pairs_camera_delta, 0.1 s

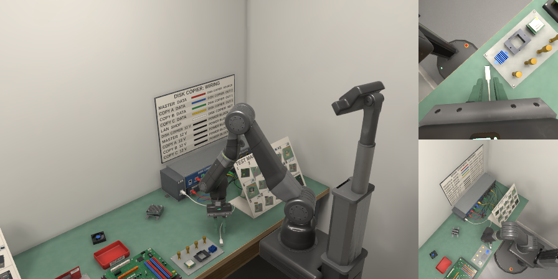R 51 415 1702, 6 99 11, -100 6 -4, 24. Base. Camera 1189, -4 -90 -44

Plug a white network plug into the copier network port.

position x=+2 y=+11 z=+1
